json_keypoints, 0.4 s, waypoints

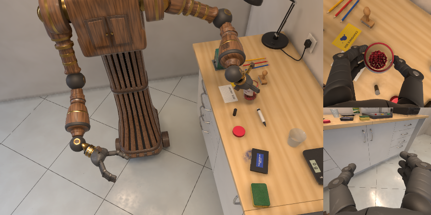R 624 -49 11, 52 80 -29, 85 -52 10, 105, tips 0 -62 145, 23 60 147, 0 60 147, -23 60 147. L 338 656 129, -28 57 -77, 86 51 7, 64, tips 0 45 145, 23 -29 146, 0 -37 147, -23 -33 146. Camera 1206 168 1165, -62 2 -79, 12 99 -7
{"right": {"points": [561.5, -145.1, 46.1, 571.0, -16.6, 4.9, 677.3, -81.1, 17.7], "thumb": [0.0, -62.2, 145.1], "index": [23.0, 60.4, 146.6], "middle": [0.0, 60.4, 146.6], "ring": [-23.0, 60.4, 146.6]}, "left": {"points": [372.0, 588.1, 221.9, 374.1, 677.7, 131.7, 302.3, 634.6, 126.2], "thumb": [0.0, 44.9, 144.9], "index": [23.0, -29.0, 146.5], "middle": [0.0, -36.8, 146.6], "ring": [-23.0, -32.8, 146.4]}}

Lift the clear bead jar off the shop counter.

{"right": {"points": [561.6, -144.9, 46.1, 570.9, -16.3, 4.9, 677.5, -81.0, 17.7], "thumb": [0.0, -62.4, 144.5], "index": [23.0, 60.7, 146.5], "middle": [0.0, 60.7, 146.5], "ring": [-23.0, 60.7, 146.5]}, "left": {"points": [390.8, 566.1, 242.7, 382.8, 640.7, 142.9, 340.3, 587.5, 130.5], "thumb": [0.0, 26.4, 142.9], "index": [23.0, -18.5, 144.4], "middle": [0.0, -26.2, 145.3], "ring": [-23.0, -22.3, 144.5]}}
